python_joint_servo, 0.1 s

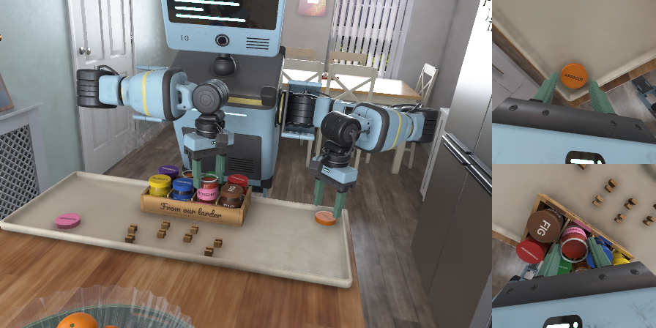R joints 132 6 -88 92 -77 93 -139, 444 46 1002, 1 0 -100, 72 -69 0, 51. L joints 134 76 -97 129 97 -94 5, 385 345 946, -1 0 -100, -74 -68 0, 59. Torso joints 377. Base. Camera 1264 258 1409, -91 -14 -39, -18 98 7
right.servo_j([2.310, 0.110, -1.528, 1.608, -1.346, 1.626, -2.435])
right.gripper.move(0.051)
left.servo_j([2.332, 1.331, -1.688, 2.244, 1.698, -1.641, 0.084])
left.gripper.move(0.059)
torso.move(0.377)
base.move(0.000, 0.000, 0.000)

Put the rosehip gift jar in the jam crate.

right.servo_j([2.278, 0.113, -1.550, 1.626, -1.378, 1.599, -2.425])
right.gripper.move(0.040)
left.servo_j([2.286, 1.338, -1.706, 2.253, 1.649, -1.597, 0.083])
